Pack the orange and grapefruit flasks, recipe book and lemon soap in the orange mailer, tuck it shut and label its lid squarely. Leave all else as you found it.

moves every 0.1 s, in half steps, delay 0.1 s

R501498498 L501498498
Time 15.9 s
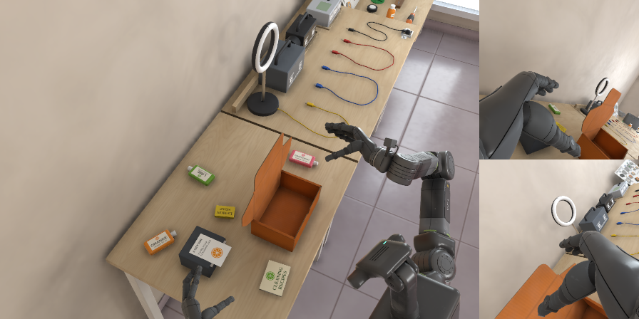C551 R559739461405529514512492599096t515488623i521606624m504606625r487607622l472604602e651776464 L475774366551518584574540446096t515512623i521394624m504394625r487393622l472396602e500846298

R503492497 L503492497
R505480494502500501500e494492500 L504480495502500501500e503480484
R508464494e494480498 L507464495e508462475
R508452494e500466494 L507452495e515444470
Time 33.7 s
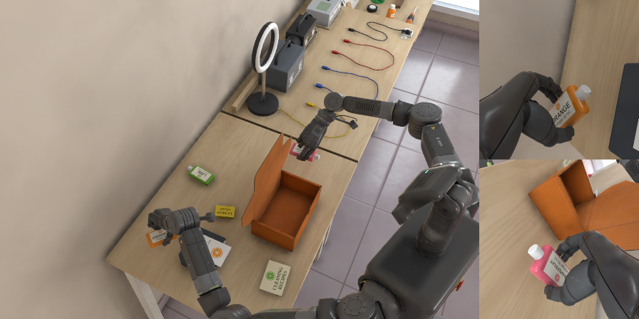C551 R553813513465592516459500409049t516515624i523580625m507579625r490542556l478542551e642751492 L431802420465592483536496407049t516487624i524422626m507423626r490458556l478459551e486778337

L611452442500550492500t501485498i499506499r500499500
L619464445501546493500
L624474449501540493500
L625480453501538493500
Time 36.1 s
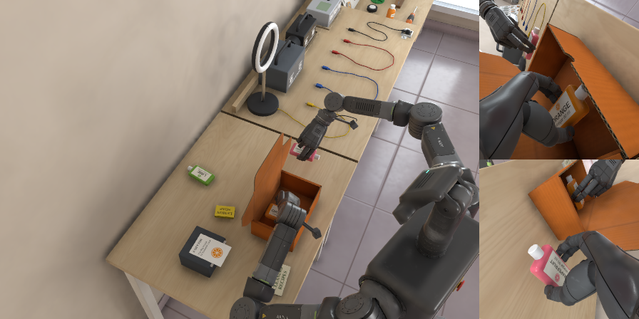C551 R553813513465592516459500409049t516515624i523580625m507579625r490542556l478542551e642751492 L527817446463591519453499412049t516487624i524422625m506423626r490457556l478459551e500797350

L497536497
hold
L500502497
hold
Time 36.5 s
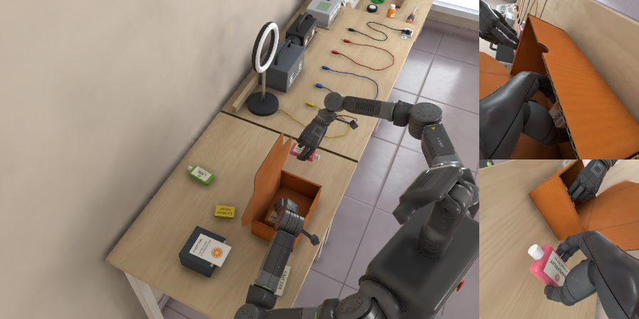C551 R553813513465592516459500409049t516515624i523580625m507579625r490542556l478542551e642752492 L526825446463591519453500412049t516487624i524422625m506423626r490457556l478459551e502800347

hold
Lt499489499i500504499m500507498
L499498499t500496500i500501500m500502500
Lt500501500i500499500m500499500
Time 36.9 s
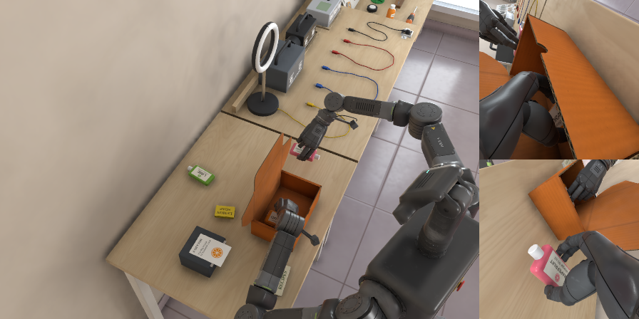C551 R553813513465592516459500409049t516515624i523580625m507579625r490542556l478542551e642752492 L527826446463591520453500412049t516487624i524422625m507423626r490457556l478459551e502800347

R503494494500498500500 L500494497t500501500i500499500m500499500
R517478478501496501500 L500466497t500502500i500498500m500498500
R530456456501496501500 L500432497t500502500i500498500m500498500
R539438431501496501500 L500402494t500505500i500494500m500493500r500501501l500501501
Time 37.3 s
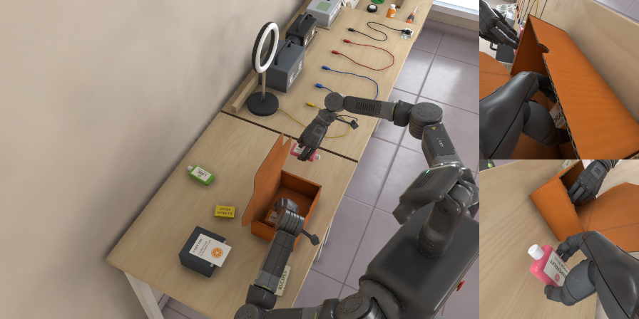C551 R554812512464592515460500408049t516515624i523580625m507579625r490542556l478542551e643751492 L526824446463591519453500412053t516489624i524420625m507421626r490457556l478459551e502799348

R533430408503498500500e568462492 L500392489501500499500t499509500i500489500m500488500r500500503l501502503
R517434394507502499500e551458492 L492386474504500496500t499510500i500488500m500488500r500502506l501502505
R497438385509506494500 L483382455509502492500r500501503
R479448381509510494500 L472388435514502489500t500503500i500497500r500503504
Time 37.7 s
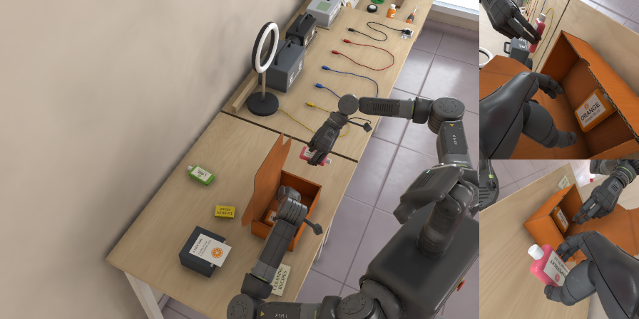C551 R560799496464591518461502408049t516515624i523580625m507579625r490542556l478542551e657744490 L526803445464591521453502412073t515498625i524409625m507409626r490458560l479461554e497792352

R466456379509510494500 L464396420517502486500r500502503l500500502
R453472381506510494500e449464505 L454406410519502485500r500501503
R443486385503508497500e428464506 L444414406521500482500l500500502e477474377
R432508396499506499500e409476505 L429424413523496475500r500499502l500500502
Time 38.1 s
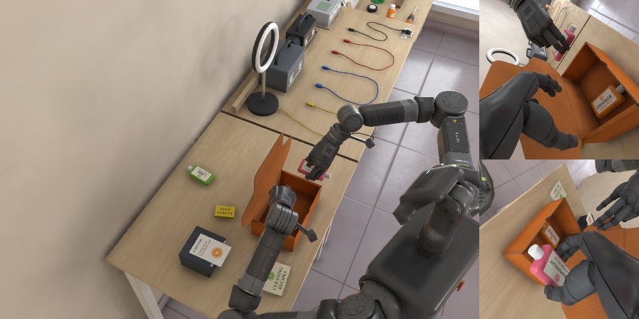C551 R554791473469591526455510411049t516515624i523580625m507579625r490542556l478542551e653737490 L520782430472591532452516413079t515501625i524406625m507406626r490461564l479461557e490785338

R425528406496504501500e398494502 L412436427520494466500
R416542423491502506500e397510498 L390446459515492461500
R419560437489498506500e405528495 L378466493509490458500
R427570454489498506500 L381496533499490459500
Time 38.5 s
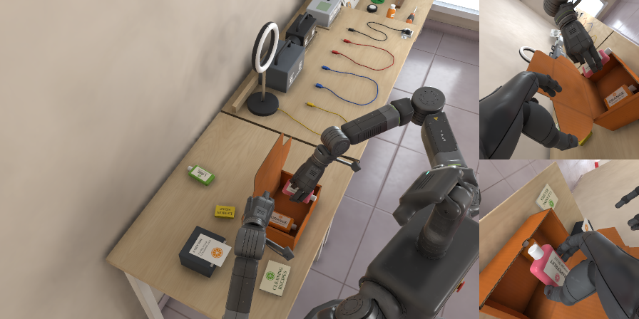C551 R539796454469592525452508412049t516515624i523580625m507579625r490542556l478542551e634734491 L503769417490589543461537415079t515501625i524406625m507406626r490460566l478461559e489781316

R441578468490498507500 L393524563489490463500
R466576483 L419554583479494470500
R490570496 L441574591472496477500
R501554501t501515498i500494500m499491499r500501499 L461588592468498484500
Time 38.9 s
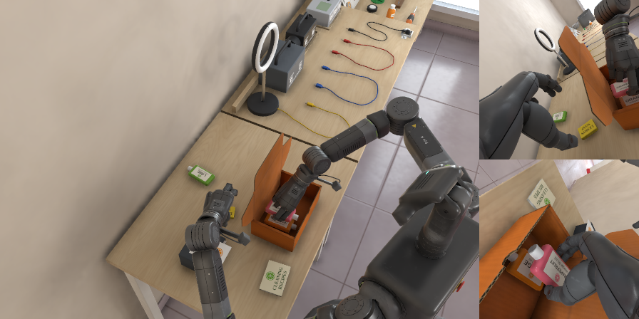C551 R526811446466592518453501412049t516515624i523580625m507579625r490542556l478542551e620744489 L482773426512591539477540411079t515501625i524406625m507406626r490460566l478461559e488781326

R504542501e493520499 L474594590465498490500
R503522500 L484600586463500491500
R503508500 L491604585462498490500
L495600575465496487500
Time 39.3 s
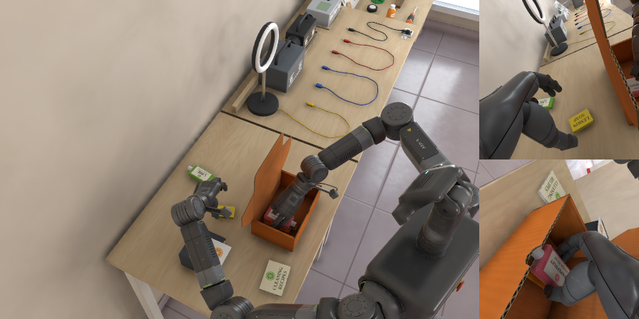C551 R526820446466592519453501412049t516515624i524580626m506579626r490543556l478542551e618748489 L475792443522596517481521404079t515501625i524406625m507406626r490460566l478461559e488779348

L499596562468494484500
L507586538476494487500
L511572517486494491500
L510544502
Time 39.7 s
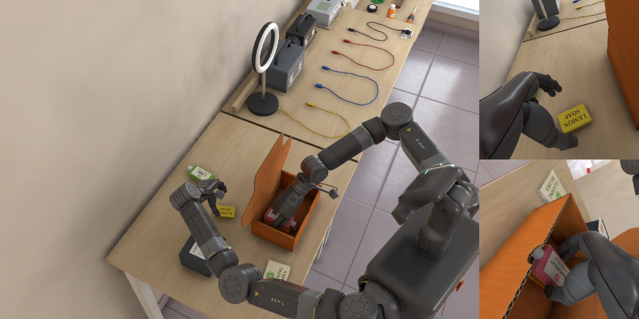C551 R526820446466592519453500412049t516515624i524580626m506579626r490543556l478542551e618748489 L475811455533594497485502401079t515501625i524406625m507406626r490460566l478461559e494775369

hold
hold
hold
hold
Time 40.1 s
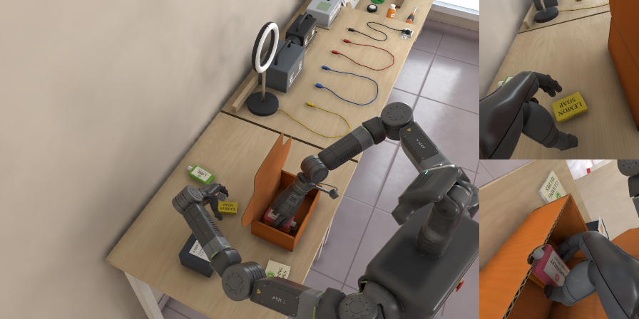C551 R526820446466592519453500412049t516515624i524580626m506579626r490543556l478542551e619748489 L476817456534594496487500401079t515501625i524406625m507406626r490460566l478461559e495776370

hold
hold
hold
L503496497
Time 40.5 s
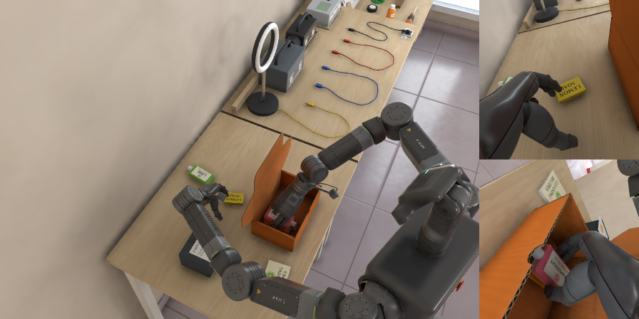C551 R526820446466592519453500412049t516515624i524580626m506579626r490543556l478542551e619748489 L476817456534594495487500401079t515501625i524406625m507406626r490460566l478461559e495776370

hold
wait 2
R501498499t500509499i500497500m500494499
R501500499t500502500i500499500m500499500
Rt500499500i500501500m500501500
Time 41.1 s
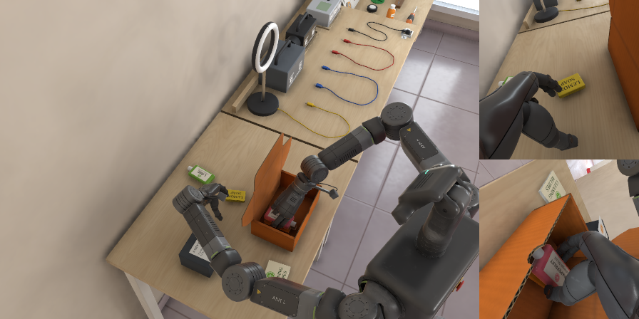C551 R526820446466592519453500412050t516515624i524580626m506579626r490543556l478542551e619748489 L476816456534594495487500401079t515501625i524406625m507406626r490460566l478461559e495777369

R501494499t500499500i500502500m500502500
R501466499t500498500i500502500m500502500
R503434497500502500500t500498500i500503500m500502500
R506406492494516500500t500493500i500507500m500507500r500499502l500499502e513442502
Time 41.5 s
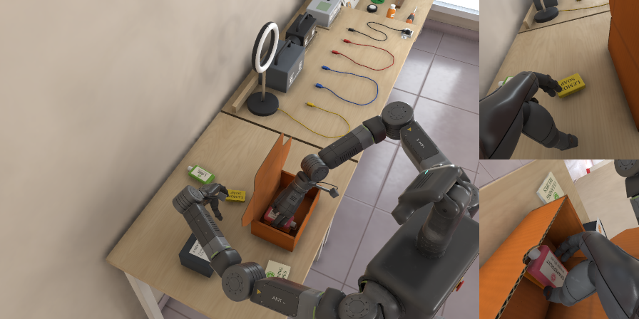C551 R526817446466592518453500412054t516512624i524582626m506582626r490543556l478542551e619748489 L476816456534594495487500401079t515501625i524406625m507406626r490460566l478461559e495777369

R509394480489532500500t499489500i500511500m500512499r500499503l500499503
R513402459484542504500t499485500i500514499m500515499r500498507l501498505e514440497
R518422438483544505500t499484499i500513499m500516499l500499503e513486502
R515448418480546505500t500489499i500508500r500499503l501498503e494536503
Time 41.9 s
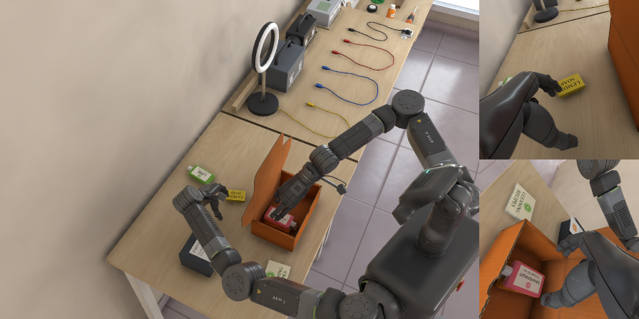C551 R528798441468593519436493424083t515498625i524597626m506596626r490541561l478540555e622735489 L476816456534594495487500401079t515501625i524406625m507406626r490460566l478461559e495776369

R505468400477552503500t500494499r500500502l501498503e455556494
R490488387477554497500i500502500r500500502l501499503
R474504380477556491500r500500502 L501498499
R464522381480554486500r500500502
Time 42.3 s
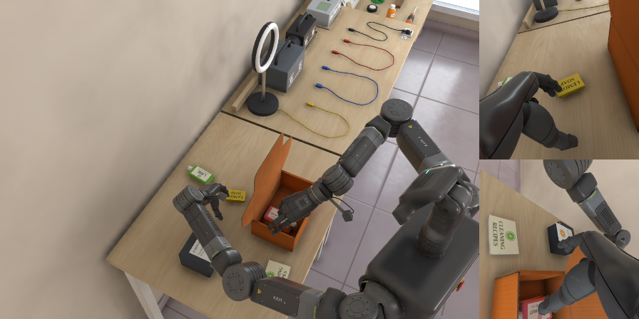C551 R528793421474595515414484452096t515489623i524603625m506604625r490540564l479539559e614743488 L476816456534594495487500401079t515501625i524406625m507406626r490460566l478461559e495777369

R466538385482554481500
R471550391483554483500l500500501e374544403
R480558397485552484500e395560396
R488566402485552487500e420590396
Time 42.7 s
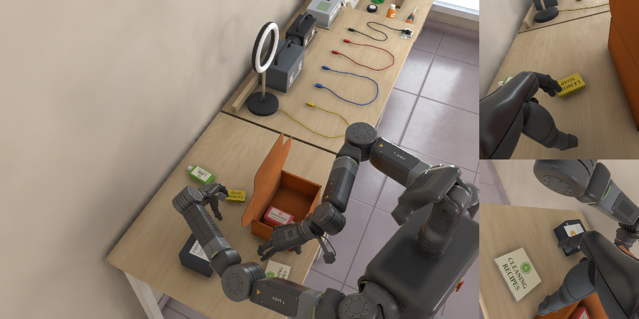C551 R522801398490599509401491488096t515489623i524603625m506604625r490540566l479539559e587753472 L476816455534594496487500401079t515501625i524406625m507406626r490460566l478461559e495776369

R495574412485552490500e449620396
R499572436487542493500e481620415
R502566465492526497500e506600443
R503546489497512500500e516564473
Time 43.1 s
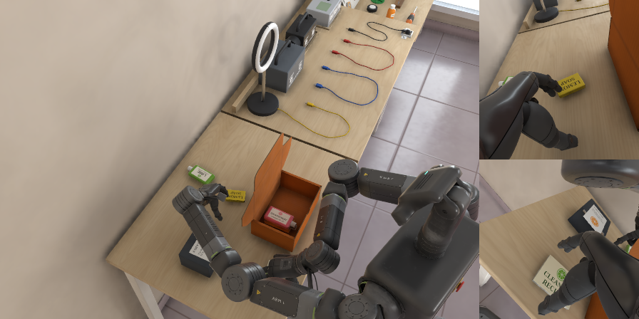C551 R521816382499600501402499520096t515489623i524603625m506604625r490540566l479539560e575773452 L476816455534594496487500401079t515501625i524406625m507406626r490460566l478461559e495776369

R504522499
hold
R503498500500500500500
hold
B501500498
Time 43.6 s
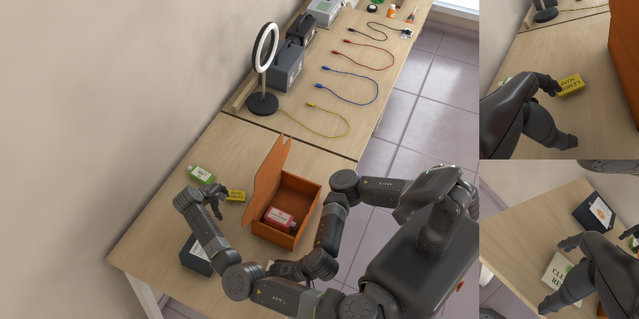C551 R521820382499600501403499524096t515489623i524603625m506604625r490540566l479539560e577781448 L476816456534594496487500401079t515501625i524406625m507406626r490460566l478461559e496776370

B504500488
R501498501 B508500472
B511500460
B511501461
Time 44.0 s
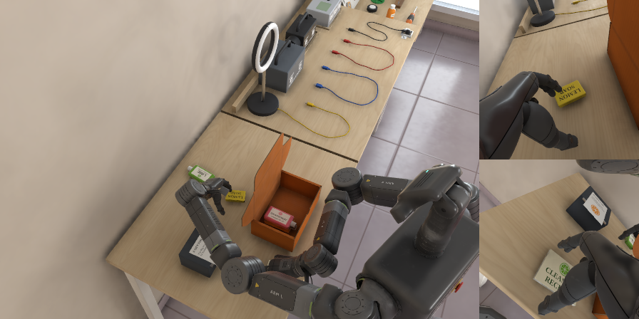C551 R521820387499600501404499529096t515489623i524603625m506604625r490540566l479539560e579781450 L480816463534594494481500402079t515501625i524406625m507406626r490460566l478461559e495776375

B507501474
hold
hold
hold
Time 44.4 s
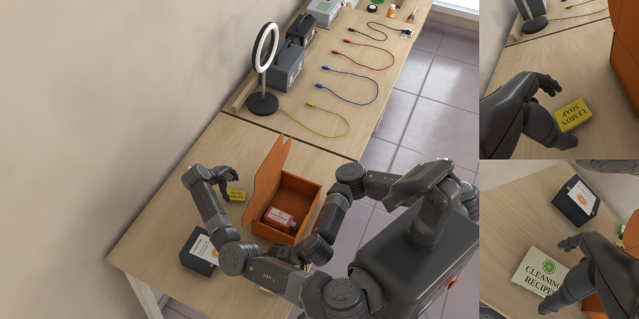C551 R520820395500600500406500535096t515489623i524603625m506604625r490540566l479539560e584781454 L484817473534594491475500403079t515501625i524406625m507406626r490460566l478461559e493776386

hold
hold
hold
hold
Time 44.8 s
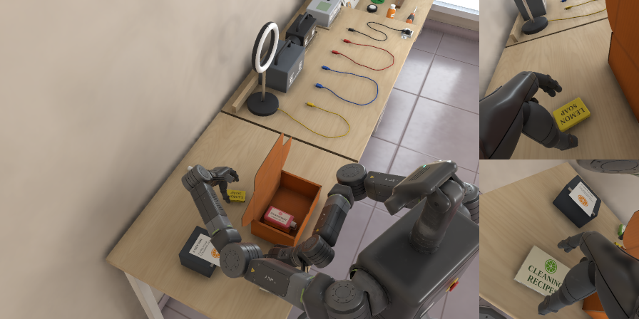C551 R520820394500600500406499534096t515489623i524603625m506604625r490540566l479539560e584781454 L484817473534594492475500403079t515501625i524406625m507406626r490460566l478461559e494776385

hold
hold
hold
hold
R502516501t500508501i500496500m500494500e511522493 L509508502500488500500t500495500i500505500m500505500
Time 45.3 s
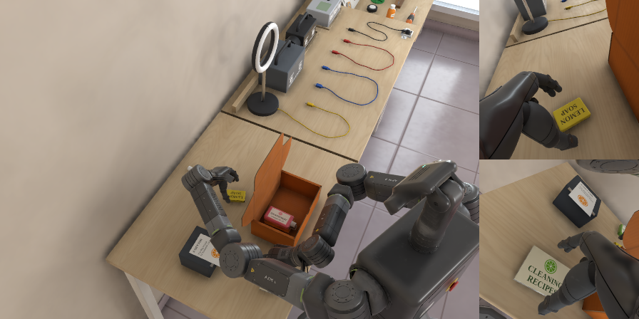C551 R520820394500600501406499534096t515489623i524603625m506604625r490540566l479539560e584781454 L484816473533594492475500403079t515501625i524406625m507406626r490460566l478461559e493776385

R502534501t500514501i500490500m500488500e520542488 L516520503500480500500t500490500i500511500m500510500
R503542500t500513500m500487500e519540490 L520534501500480500500t500489500i500512500m500511500
R503534500t500511499i500495498m500488500e508514499 L517536501500488500500t500489500i500511500m500512500
R502518501t500505500i500493499m500489500e501496506 L513536500t500490500i500512500m500513500
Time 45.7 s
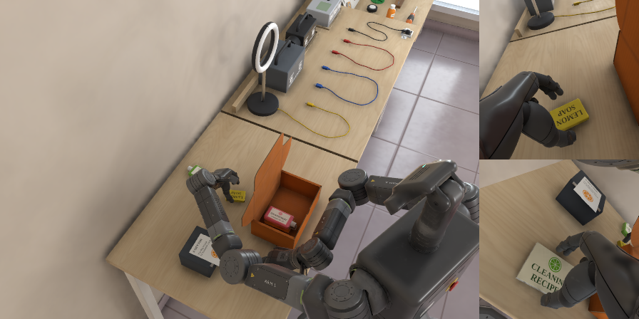C551 R520826394500600500406500534075t515502625i524592626m506593625r490540566l479539560e586787452 L486820473534594495485500401061t515492625i524416625m507415626r490460566l478461559e493781381

Rt500504500i500501500m500499500 L510528500t500490500i500512500m500513500
R504504501t500511500i500500501m500498500r500500499l500501499 L507518498t500491500i500506500m500503500
Rt500517500i500497501m500496500r500500497l501500497 Lt499501500i500501500m500502499
Rt501519500i499493501m500493500l501500497 Lt500495499i499502499m499504498r500500499
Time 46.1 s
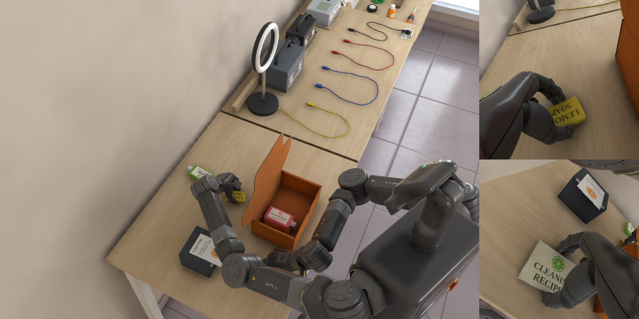C551 R520828394499600501406499534071t515504624i524592626m506590625r490540566l479539559e586786453 L488826474534594496487500401041t516484625i524428626m507427626r490460566l478461559e495784381

Ri499494500m500491500r500500497l501500497 Lt501489498i499506499m499508498r500500497l501500497
Rr500500497l500500497 Lt501485498i499507499m500508498
Rt501517499i500494500r500500497 Lt501486498r500500497
Rr500500497l500500498 Lm500507498r500500497l501499498
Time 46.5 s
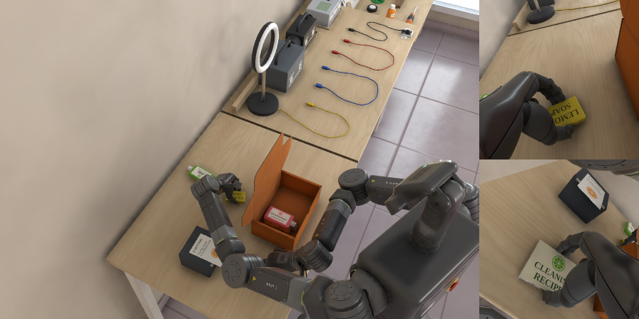C551 R520828394499600500406499534069t515506624i523591626m506590625r490540562l479539556e586786453 L488826473535594496487500401040t515483625i524428625m506428625r490460563l479461557e495784381

Rr500500497l500501498 Ll501499498
Lr500500497l500500498
Ll500500498
Rr499501499l500501499 Lr500500497l500500498
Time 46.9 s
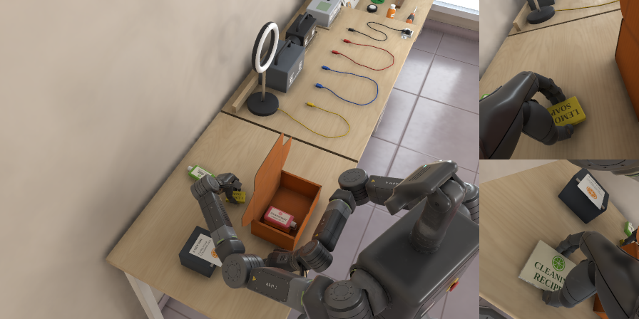C551 R520828394499600500406499534069t515506624i524590626m506590625r491540558l479540553e586786453 L488826473535594496487501401040t515483625i524428625m507428625r491460560l479460554e495784381

R502502501 L501500498
R502496501 L501488498r499499498l500499498
R503486503r500501499l500501499 L501472498
R505466507 L501454498
R505448509 L503444500r500498499l500499499
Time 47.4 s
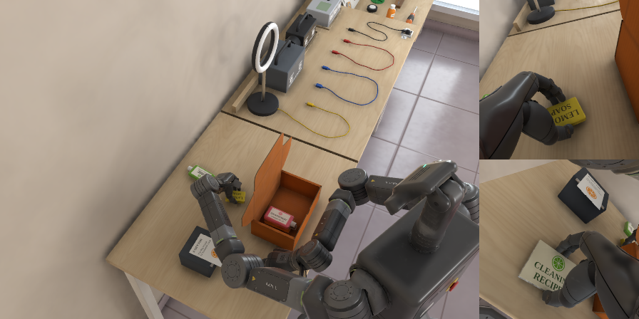C551 R520827395500600501406500534069t515506624i524591626m506590625r490541557l478541552e586786453 L487824473535594496487500401039t516483625i523430625m506428625r490459557l479459552e494784380

R506438512r500502499 L504444501t500484497i500504499m500512497
R506440515e493472515 L503450500
R505462509e496480512 L503468500
R503484503 L501486498
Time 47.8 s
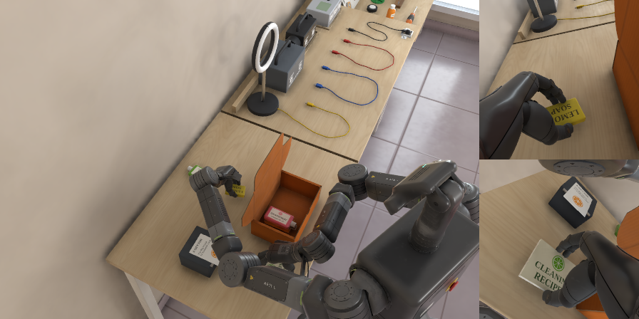C551 R521816397499600500406499534069t515507624i524591626m506590625r490543556l478542551e585782455 L488814473534594496487500401037t516482624i524432625m507427626r490457556l478458551e492781380

hold
hold
hold
hold
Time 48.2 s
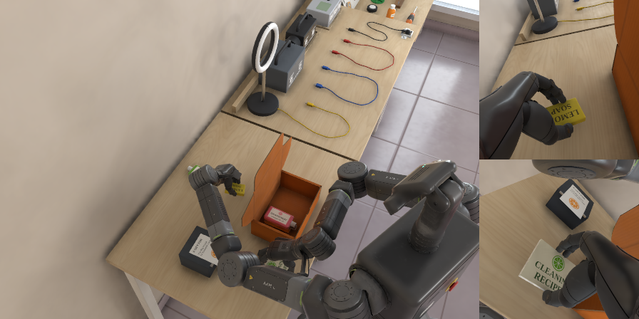C551 R521815397500600501406499534069t515507624i524591626m506590625r490543556l478542551e585781456 L488813473534594496487500401037t516482624i524432625m507427626r490457556l478458551e492780380

hold
R504498501 L504498501
hold
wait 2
R500466510507488498500e493466515
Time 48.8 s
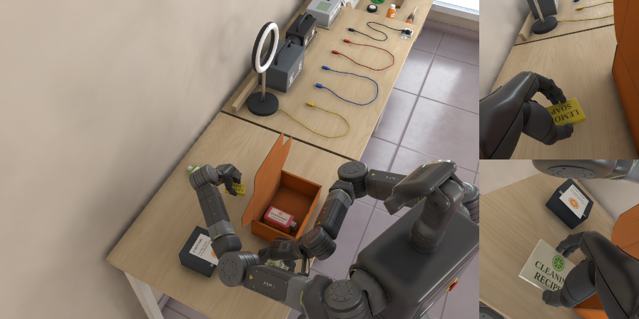C551 R521815397500600501406499534069t515507624i524591626m506590625r490543556l478542551e585781456 L488813474534594496487500401037t516482624i524432625m507427626r490457556l478458551e492780380

R498432524514472496500e488414537
R506406543518454494500e501368565
R520406558517444495500e533376581
R541418577514440499500
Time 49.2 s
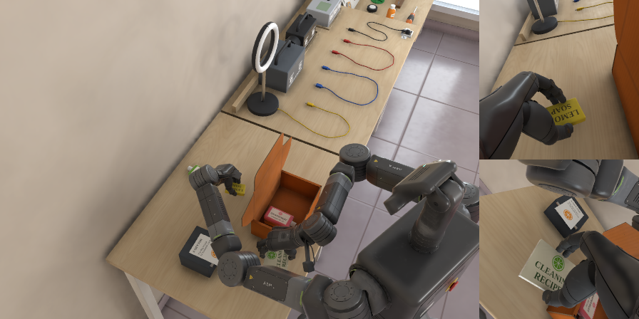C551 R521802404501599510401500513069t515507624i524591626m506590625r490543556l478542551e584766462 L488813473535594496487500401037t516482624i524432625m507427626r490457556l478458551e492780380

R559438589510438503500
R569464602508438506500e643500590
R565484607503438505500
R543512609497436500500
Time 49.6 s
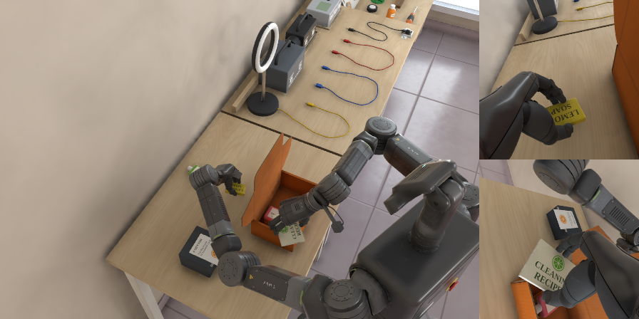C551 R532791422493598516404498471069t515507624i524591626m506590625r490543556l478542551e603755480 L488813474534594496487500401037t516482624i524432625m507427626r490457556l478458551e492780380

R511534604492436494500
R474560589488442490500
R450576571484448485500
R458582538487460487500
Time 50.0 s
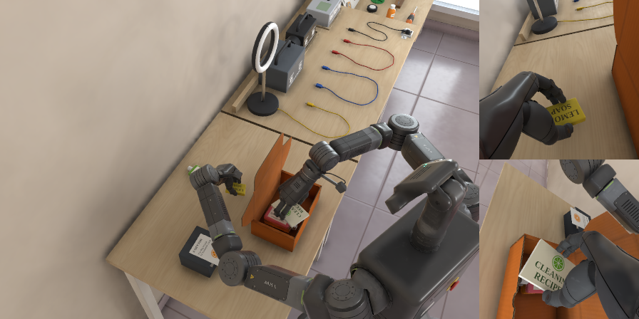C551 R532800442493600506424499435069t515507624i524591626m506590625r490543556l478542551e623759487 L488813474534594495487500401037t516482624i524432625m507427626r490457556l478458551e492780380

R477574515495474493500
R495560503498488499500
R501546498
R503526500502500501500 Lt499485497
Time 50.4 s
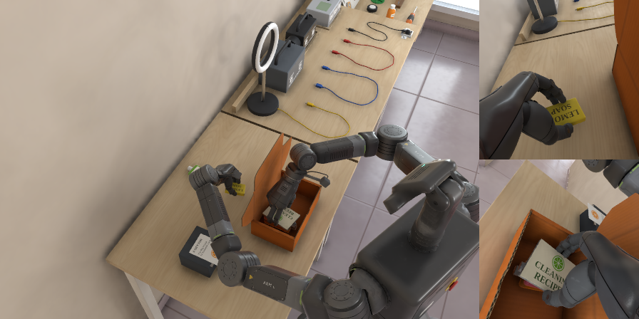C551 R527814445497600500435499424069t515507624i524591626m506590625r490543556l478542551e617768483 L488813474534594496487500401037t516482624i524432625m507427626r490457556l478458551e492780380

hold
hold
hold
hold
R501498498t500512499i500495500m500493499 L495476481503498500500
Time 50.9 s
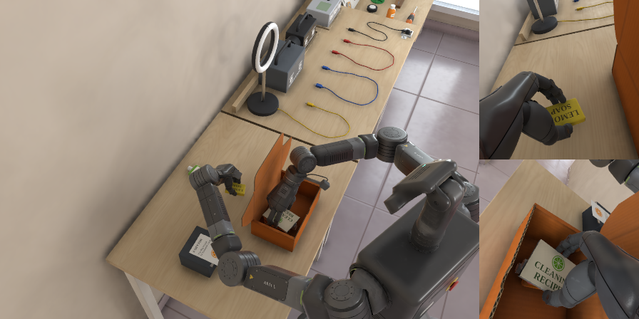C551 R527816445497600501435499424069t515507624i524591626m506590625r490543556l478542551e617770483 L488813474534594495487500401037t515482624i524432625m507427626r490457556l478458551e492780380

R501500498t500504500i500498500m500498500 L484450459504496501500
Rt500499500i500501500m500501500 L472422436507496501500
R503494497t500499500m500501500 L468406422510496500500
R503466497t500499500i500502500m500502500 L468398415512494502500
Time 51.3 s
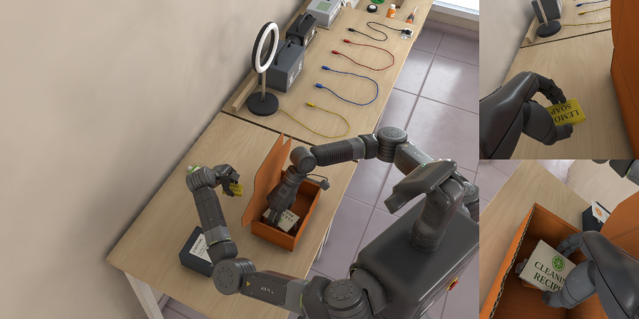C551 R527817445497600501435499424071t515505624i524591626m506591625r490543556l478542551e617770483 L485805467534594499489503401037t515482624i524432625m507427626r490457556l478458551e488780373

R507436503500502503500t500498500i500503500m500502500 L471394412512492502500t501485498i500503500m499513496
R535424523502512510500t500492500i500506500m500506500r500498502l500499502 L477394411510494500500
R566430546506522518500t500491500i500507500m500506500r500499504l501498503e597466533 L485396408510494500500e471472422
R589436565508528522500i500503500m500504500r500497504l501498505 L500396405510494500500
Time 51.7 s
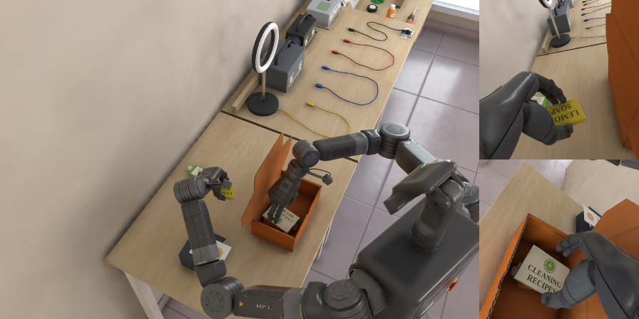C551 R529807446494600502433498426079t515502624i524596626m506595625r490542556l478541552e621766485 L478785450533594508494511401037t515482625i524432625m506427626r490457556l478458551e481777357

R594442571508532525500i500499500r500499505 L517400403510492503500
R592448577505534525500r500500504 L544414404509492505500
R585454582505536525500r500500504l500500502 L572432411509492505500
R577460593503538525500r500500502 L602458425506492505500
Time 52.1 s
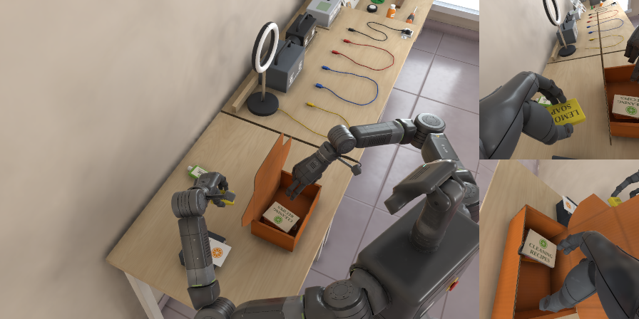C551 R546795461479597510420489441088t515495624i524598626m506598625r490541562l479539556e649761489 L481765431530594517499518402037t516482625i524432625m506427626r490457556l478458551e477772340

R566466600498540524500r500500502l500500502 L621482446503492505500
R551476611494542523500 L633506469499492504500
R534484620490546522500e567486475 L634526490497492503500
R514494625486548520500r500500501l500500501 L625544514495494503500
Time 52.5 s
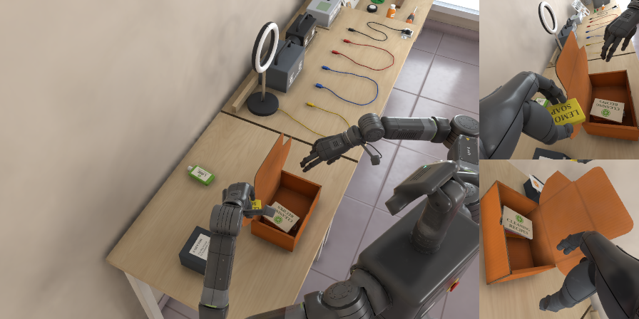C551 R559788481466593517410474466088t515495624i524598626m506598625r490541565l478539559e673759483 L503761420524595522504521402037t516482625i524432625m506428626r490457556l478458551e477771328

R496500626482548519500 L616556535493494502500
R477506623477548515500 L600568558491496498500
R461510618474546513500 L582576574490496497500
R437510606472542509500 L564582586487496497500
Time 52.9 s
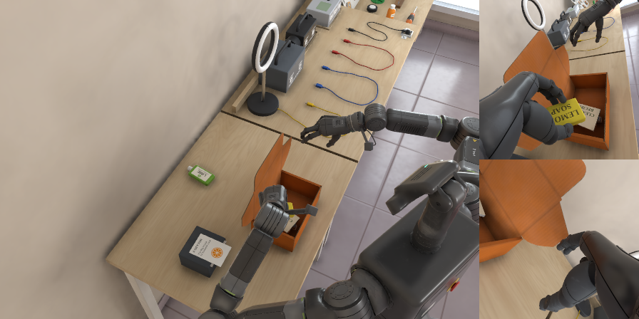C551 R559788506461590518408460500088t515495624i524598626m506598625r490541566l478539559e676759482 L526772425522596518508517402037t516482625i524432625m506428626r490457556l478458551e478776342

R421510588469534506500 L551584593488496498500
R418506560472520500500 L540586600488496498500
R431502531477508497500e415498519 L531588602488496498500
R457498509e447494511 L523588599488492498500
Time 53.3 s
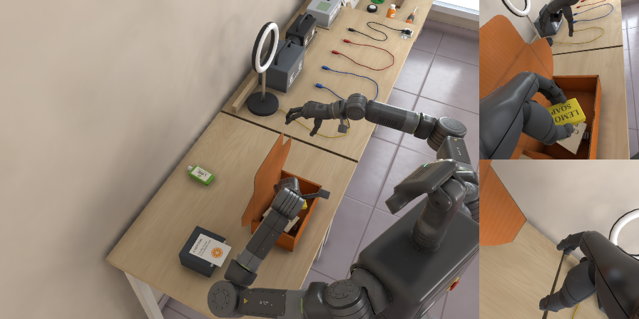C551 R546790524460591508413460530088t515495624i524598626m506598625r490541566l478539560e659764487 L538789444523597510511508401037t516482625i524432625m506428626r490457556l478458551e486785362

L518586592490490500500
R498496496500500500500 L511584566493490499500
R501496496 L504580537496490502500t499484497i499503499
L496576512
